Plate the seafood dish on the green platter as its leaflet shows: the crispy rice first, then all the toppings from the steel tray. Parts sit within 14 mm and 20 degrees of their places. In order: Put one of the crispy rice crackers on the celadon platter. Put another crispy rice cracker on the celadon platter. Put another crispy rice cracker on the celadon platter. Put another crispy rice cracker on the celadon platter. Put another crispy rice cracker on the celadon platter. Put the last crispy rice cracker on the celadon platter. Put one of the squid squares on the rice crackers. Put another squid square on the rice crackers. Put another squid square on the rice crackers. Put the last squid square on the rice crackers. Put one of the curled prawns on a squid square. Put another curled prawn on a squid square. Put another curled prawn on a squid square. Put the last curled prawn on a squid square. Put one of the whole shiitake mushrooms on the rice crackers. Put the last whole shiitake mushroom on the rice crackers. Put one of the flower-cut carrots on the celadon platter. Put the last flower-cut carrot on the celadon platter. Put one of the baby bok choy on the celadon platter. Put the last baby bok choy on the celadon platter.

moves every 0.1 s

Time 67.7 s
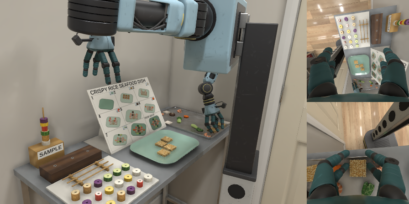C517 R588628556531591472434500425034t519474630i519524630m481529631r481470631e597508589 L459540447500600500430500571112t519566631i519434631m481434631r481566631e472492372

Rm500498500r500503500
hold
Rm500497500r500504499
hold
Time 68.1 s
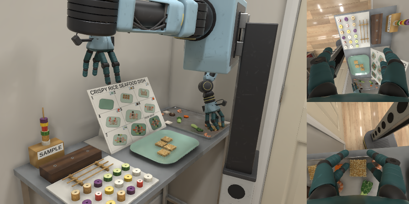C517 R588625556531591472434500425040t519472631i519528631m481530631r481470631e597506590 L459540447500600500430500571112t519566631i519434631m481434631r481566631e472492372

Rm500496500
Rr500504500
R497498497500501500500m500495500
R489494493500504500500
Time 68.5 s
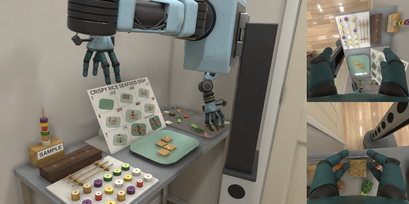C517 R587625556531591472433500425040t519472631i519528631m481530632r481471632e597506590 L459540447500600500430500571112t519566631i519434631m481434631r481566631e472492372

R475492484500510500500r500505499
R458493474500518500500m500495499
R444496464500525500500
R434498459500530500500m500494499r500505499
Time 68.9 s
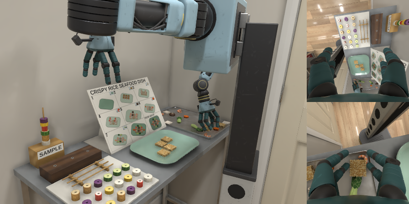C517 R575623548526591467422500438040t519472631i519528631m481529632r481471631e597509589 L459540447500600500430500571112t519566631i519434631m481434631r481566631e472492372

R430499457500533500500r500506499
R428499457500535500500m500494498
R428500457500535501500
R429500457500535501500m500494498
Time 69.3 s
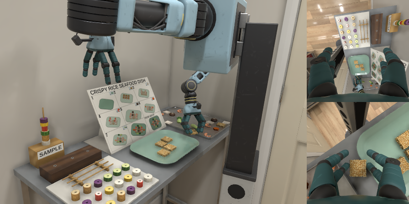C517 R551623533512591460404501473040t519472631i519528631m481529631r481471631e596524584 L459540447500600500430500571112t519566631i519434631m481434631r481566631e472492372

R428500458500535501500m500493498r500507498
R428499458500535501500
R428499458500535501500m500493499
R429500459500535501500
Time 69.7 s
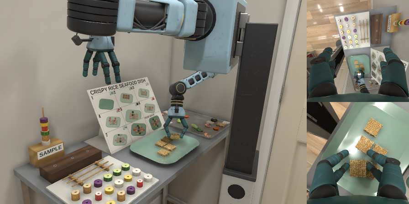C517 R526623518495591458401501514040t519472631i519528631m481529631r481471631e591541573 L459540447500600500430500571112t519566631i519434631m481434631r481566631e472492372

R433501461500534501500
R440503466501533501500r500507499
R451505472501528501500m500492499
R465509480501521501500r500508499
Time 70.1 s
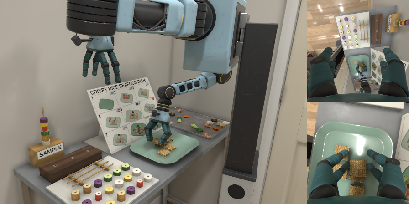C517 R505624505480591463413501550040t519472631i519528631m481529631r481471631e583555557 L459540447500600500430500571112t519566631i519434631m481434631r481566631e472492372

R479509488501513501500
R491507495m500492499
hold
hold
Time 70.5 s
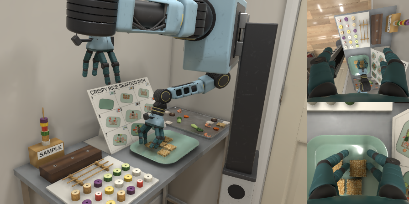C517 R499626502476591466420500559040t519472631i519528631m481529631r481471631e580558551 L459540447500600500430500571112t519566631i519434631m481434631r481566631e472492372

R502500500m500491498
Rr500509498
hold
R501503500500501501500
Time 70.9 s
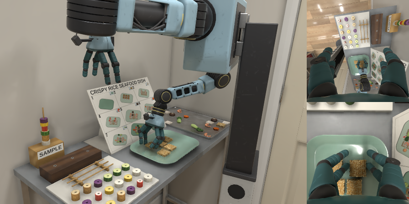C517 R499626502475591466419500559040t519472631i519528631m481529631r481471631e581558551 L459540447500600500430500571112t519566631i519434631m481434631r481566631e472492372

R500508500499502501500t500496500i500504500m500495499r500505499
R500510500m500496499r500504499
R501509500m500496499r500503499
R501505500500501501500m500497499r500503499
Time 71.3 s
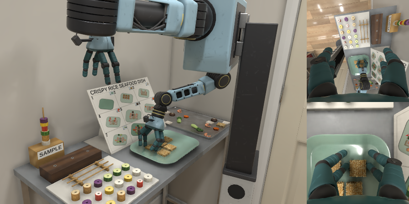C517 R499629502474590466421500561047t519468631i519531631m481529631r481470631e581558550 L459540447500600500430500571112t519566631i519434631m481434631r481566631e472492372

Rt500499500r500503499
Rm500498499r500502499
Rm500499499
Rm500499500r500501500
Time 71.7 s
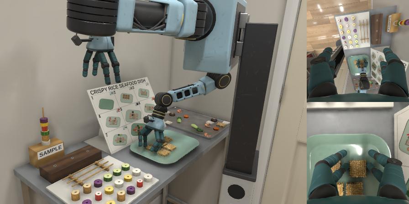C517 R499630502473590466421500561048t519468631i519532631m481530630r481470630e581558550 L459540447500600500430500571112t519566631i519434631m481434631r481566631e472492372

Rm500499500
Rm500499500r500501500
Rm500500501r500500501
hold
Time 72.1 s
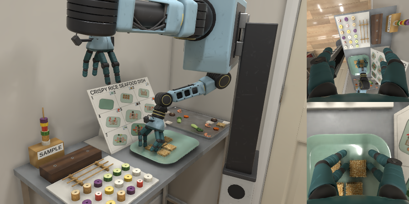C517 R499630502473590466421500561048t519468631i519532631m481530631r481470631e581558550 L459540447500600500430500571112t519566631i519434631m481434631r481566631e472492372

Rm500501500r500499500
hold
Rm500501500r500498500
R501496500m500501500
R502490500r500498500
R509482506m500501500
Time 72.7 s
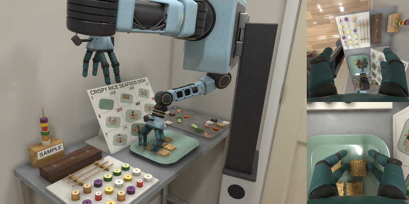C517 R499628502473590466421500561048t519468631i519532631m481532631r481468631e581558550 L459540447500600500430500571112t519566631i519434631m481434631r481566631e472492372

R518476513
R534479526499496500500
R550487537499491500500
R562495545500484500500
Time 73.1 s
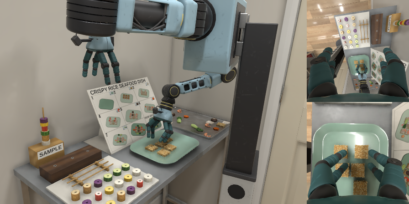C517 R510622511475590465418499557048t519468631i519532631m481532631r481467631e590552559 L459540447500600500430500571112t519566631i519434631m481434631r481566631e472492372

R566499548500477500500
R568500549500471500500
R568501549500467499500
R568501550500465499500
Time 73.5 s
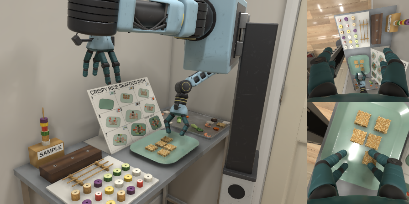C517 R533622528488590459404499527048t519467631i519532631m481532631r481467631e598533577 L459540447500600500430500571112t519566631i519434631m481434631r481566631e472492372

R568500550500465499500
R569500551500465500500
R569500551500465500500
R569500551500464500500
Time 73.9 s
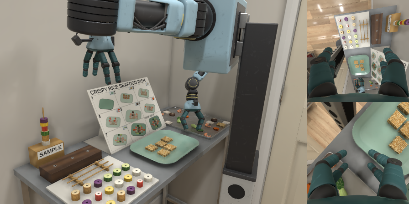C517 R556622546505590458401499486048t519467631i519532631m481532631r481467631e598514587 L459540447500600500430500571112t519566631i519434631m481434631r481566631e472492372

R569501551500464499500
R568500552501464499500
R568500551501465499500
R568500552501465499500
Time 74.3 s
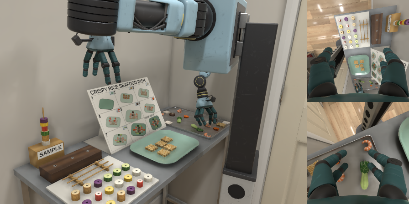C517 R578622564521591464415499447048t519467631i519532631m481532631r481467631e596503591 L459540447500600500430500571112t519566631i519434631m481434631r481566631e472492372

R567501551501465499500
R562504547500467499500
R555506542501470500500
R541510532501477500500
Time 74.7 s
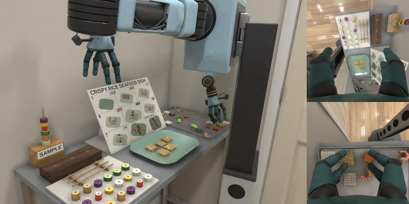C517 R598624581533591474441499420048t519467631i519532631m481532631r481467631e595499591 L459540447500600500430500571112t519566631i519434631m481434631r481566631e472492372

R528512521501484500500
R515511511501491499500
hold
hold
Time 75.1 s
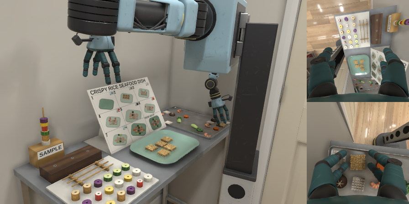C517 R604627585536591478450499414048t519467631i519532631m481532631r481467631e596502591 L459540447500600500430500571112t519566631i519434631m481434631r481566631e472492372

hold
hold
hold
R501503499
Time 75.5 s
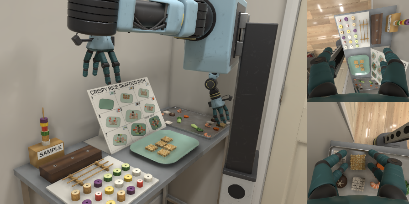C517 R604627585536591479450500414048t519467631i519532631m481532631r481467631e596502591 L459540447500600500430500571112t519566631i519434631m481434631r481566631e472492372

R501506499
R501510499
R500511499t500504500i500496500m500496500r500505500
R500509499i500495500m500495500
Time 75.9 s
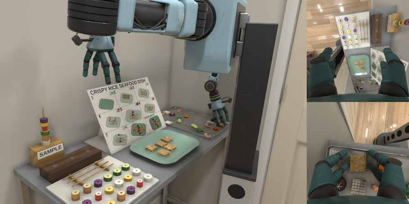C517 R604630585536591479450500414047t519468631i519531631m481532631r481468631e597505590 L459540447500600500430500571112t519566631i519434631m481434631r481566631e472492372

R500506499i500497500m500496500
R501503499t500502499i500497499m500496499r500504499
R501502499t500504499i500493499m500491498r500508498
R501498499
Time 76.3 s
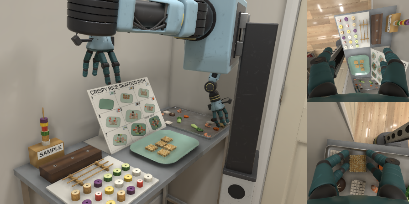C517 R603631585536591479450500414035t519473630i519525630m481529631r481471631e598506589 L459540447500600500430500571112t519566631i519434631m481434631r481566631e472492372

R502493500t500504500i500494500m500491499r500509499
R502485500t500498501i500505501m500499501r500501501
R501480500i500506501r500502501
R500484498
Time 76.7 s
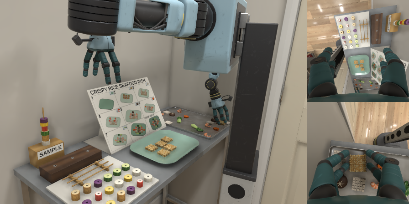C517 R604626585536591479450500414038t519473631i519526631m481530632r481470632e596502591 L459540447500600500430500571112t519566631i519434631m481434631r481566631e472492372

R500491498r500503500
R501497498m500497499
Rr500503499
Rm500496499r500504499
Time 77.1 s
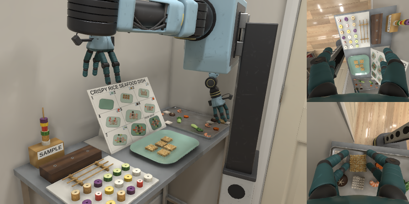C517 R604625585536591479450500414039t519472631i519528631m481530631r481470632e596500591 L459540447500600500430500571112t519566631i519434631m481434631r481566631e472492372

hold
R497498496500502500500m500496499
R489494488500506500500m500495499r500504499
R476491476500515500500
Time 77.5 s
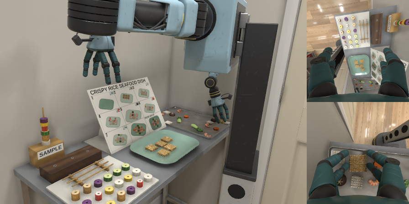C517 R602624583536591477446500416039t519472631i519528631m481529631r481471631e595499591 L459540447500600500430500571112t519566631i519434631m481434631r481566631e472492372

R459493460500525500500r500505499
R446496448500534500500m500495499
R438498440499541500500
R435498437499544501500m500494499r500506499
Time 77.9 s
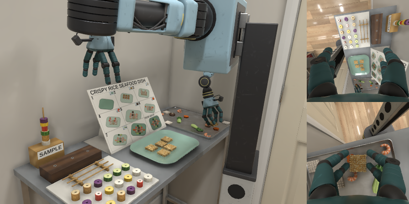C517 R584623565525591466418501443039t519472631i519528631m481529631r481471631e595500591 L459540447500600500430500571112t519566631i519434631m481434631r481566631e472492372

R433499436499545501500
R433499436499545501500
R433499437499546501500
R432499438499546501500m500493499r500507499
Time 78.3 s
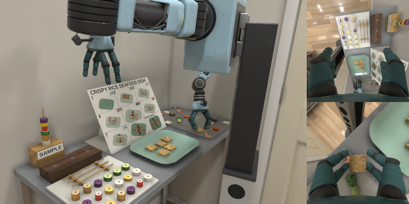C517 R561623544504591458400500492039t519472631i519528631m481529631r481471631e597509589 L459540447500600500430500571112t519566631i519434631m481434631r481566631e472492372

R432499438499546501500e513549475
R435500441500545501500
R440502447500544501500r500507499
R451505457500538501500m500493499
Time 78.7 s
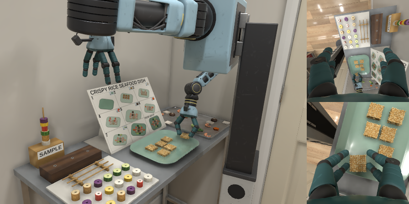C517 R542623526485591460407501537040t519472631i519528631m481529631r481471631e602526579 L459540447500600500430500571112t519566631i519434631m481434631r481566631e472492372

R464508469500530501500r500508499
R478509481500519501500m500492499
R489506490501510501500
hold
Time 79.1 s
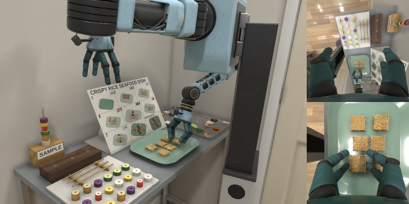C517 R532626517474591466421500561040t519472631i519528631m481529631r481471631e605538567 L459540447500600500430500571112t519566631i519434631m481434631r481566631e472492372

hold
R501500500r500508498
Rm500491498
R501500501r500509498
R503500502
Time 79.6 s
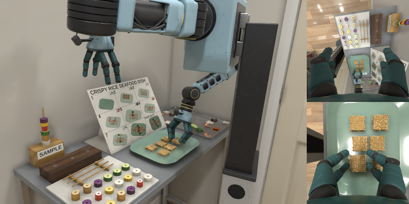C517 R532626517474591467421500561040t519472631i519528631m481529631r481471631e605538566 L459540447500600500430500571112t519566631i519434631m481434631r481566631e472492372

R503503503
R503508502
R502512501t500495500i500505500m500496499r500504499
R501511500
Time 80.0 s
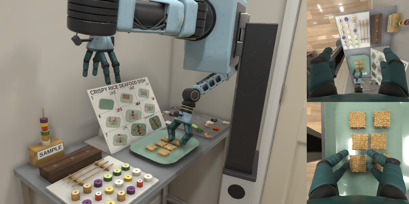C517 R532628518474591467421500561044t519470631i519530631m481529631r481471631e605538566 L459540447500600500430500571112t519566631i519434631m481434631r481566631e472492372

R501508499500501500500m500497499r500503499
Rm500497499r500503499
Rm500498499r500502499
hold
Rm500498499r500501499
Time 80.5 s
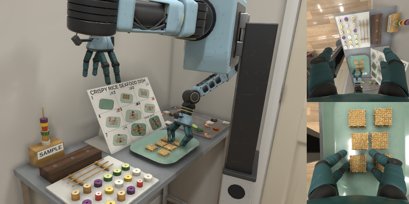C517 R532630518474591467422500562049t519467631i519532631m481530630r481470630e605539565 L459540447500600500430500571112t519566631i519434631m481434631r481566631e472492372

R501500500m500499500r500501500
Rr500499500
Rm500499500
Rm500500501
Rm500501500
Rr500499501
Rm500502500
hold
R501496500r500498500
R501491500
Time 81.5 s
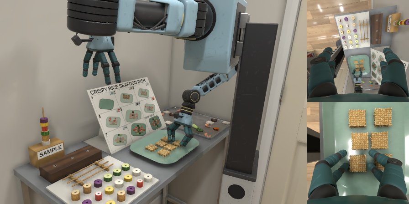C517 R532629518474591467422500562049t519467631i519532631m481532631r481468631e605539565 L459540447500600500430500571112t519566631i519434631m481434631r481566631e472492372

R505484505
R510478512t500502500i500499500m500499500r500501500
R518480522500495500500t500503500i500495500m500495500r500505500
R525486529499488500500t500501500i500499500m500499500r500501500
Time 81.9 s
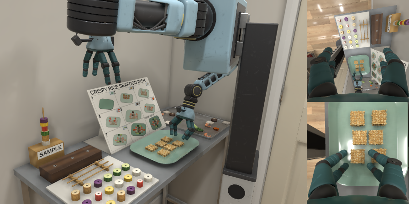C517 R536623523475591466420500560045t519469631i519530631m481530631r481469631e607533570 L459540447500600500430500571112t519566631i519434631m481434631r481566631e472492372

R530494535500476500500
R533497537500465500500r500499500
R534499539500455500500
R535500539500448500500
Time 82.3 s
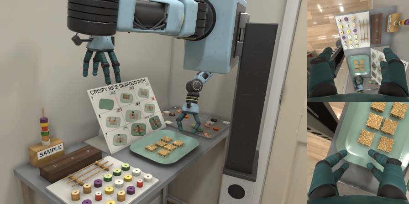C517 R547622535490591459403500523046t519469631i519531631m481531631r481469631e600519584 L459540447500600500430500571112t519566631i519434631m481434631r481566631e472492372

R535500539500444500500
R536500539500441500500
R536500540500441499500
R536500540500441499500
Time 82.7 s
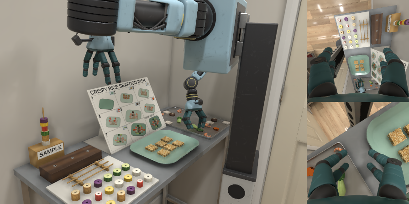C517 R559622549517591462410499457046t519469631i519531631m481531631r481469631e596514588 L459540447500600500430500571112t519566631i519434631m481434631r481566631e472492372

R535500541500441499500
R534500542500441499500
R534500543500440499500
R533500544501440499500
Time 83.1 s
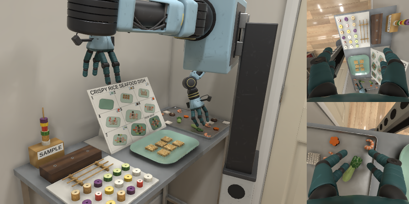C517 R569622562536591478450499413046t519469631i519531631m481531631r481469631e595512589 L459540447500600500430500571112t519566631i519434631m481434631r481566631e472492372

R532500544501441499500
R531500544501441500500
R530500543501441500500
R530501543501441500500
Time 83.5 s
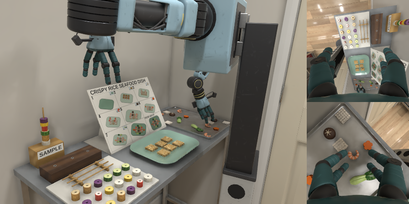C517 R579622578541591506517499401046t519469631i519531631m481531631r481469631e596508590 L459540447500600500430500571112t519566631i519434631m481434631r481566631e472492372

R528503543501446500500
R527505541501452500500
R523508534501463500500
R518511524501474500500
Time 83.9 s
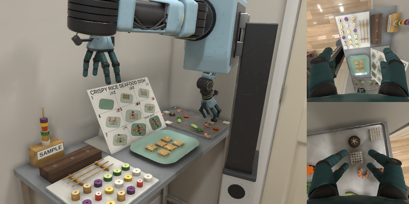C517 R588624595530591529571500429046t519469631i519531631m481531631r481469631e596503591 L459540447500600500430500571112t519566631i519434631m481434631r481566631e472492372

R511510514501485500500
hold
R502502501
hold
hold
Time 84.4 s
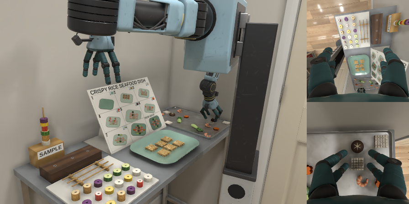C517 R590626597527591532577500436046t519469631i519531631m481531631r481469631e597504590 L459540447500600500430500571112t519566631i519434631m481434631r481566631e472492372

hold
hold
R500504500
R500508501
R500511501
